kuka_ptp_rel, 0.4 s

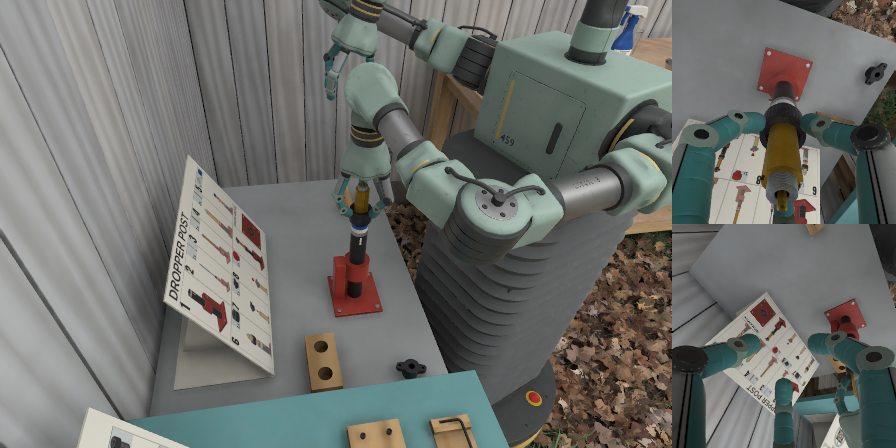R joints 112 63 -70 134 -127 142 102, 355 -303 410, 29 -8 -95, -9 99 -10, 50, tips 0 -33 146, 29 16 146, -29 16 146. L joints 87 -2 -75 94 -142 134 162, 416 -94 267, 0 0 -100, -44 90 0, 38, tips 0 26 146, 24 -14 146, -24 -14 146. Torso joints 341. Base. Camera 797 452 799, -38 -65 -66, -87 49 3

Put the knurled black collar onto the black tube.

R: GRIP(50.0)
L: PTP_REL {A1 -1.98, A2 0.10, A3 -1.11, A4 0.15, A5 -1.01, A6 -1.43, A7 0.64}
L: GRIP(23.2)
